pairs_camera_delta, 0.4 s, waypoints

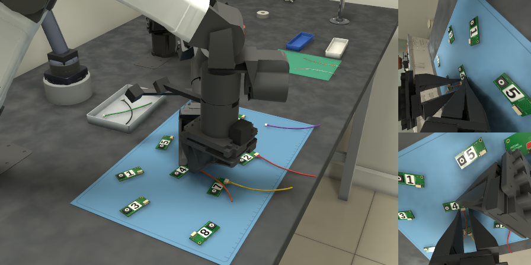R -5 53 766, -1 83 55, 61 -43 66, 18. L -28 46 780, 1 94 -34, -8 34 94, 0. Camera 468, -1 -84 -54

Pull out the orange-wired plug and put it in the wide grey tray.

R: position x=-1 y=+0 z=-1 rotation rx=-0.1 ry=-0.1 rz=+0.1 grip=-18 | L: position x=+0 y=+0 z=+0
